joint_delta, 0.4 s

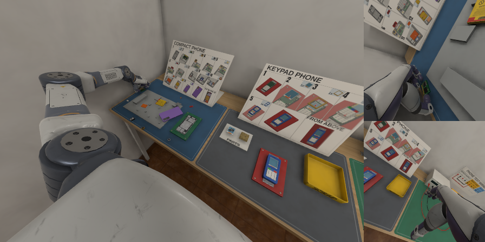R joints -10 77 46 125 -98 93 -155, 405 -425 1112, 0 0 -100, 100 0 0, 96, tips 15 -12 123, 21 106 124, 4 106 125, -13 107 122, -28 104 102. L joints 60 81 -81 58 111 -31 -51, 512 734 854, 6 34 -94, -98 18 0, 26, tips 16 -18 107, 16 -76 108, 6 -43 74, -10 -40 66, -21 -39 60. Torso joints 678. Head 39 50. Camera 110 48 1385, 50 40 -77, 62 -78 0

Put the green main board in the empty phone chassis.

R500501500500500500501500 L491491503484517504481500t500500500i500500500m500500501l500500500
